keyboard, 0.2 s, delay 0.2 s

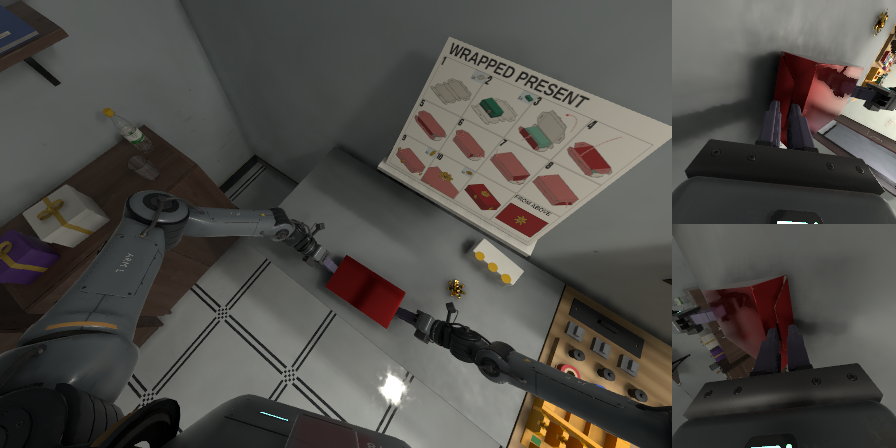R 221 842 18, -59 71 38, 59 71 -39, 15. L -15 841 174, 59 71 -39, 59 -71 -39, 15. Base. Camera 891, 0 92 38, 100 0 0

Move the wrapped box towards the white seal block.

R> r1 L> r1 w1
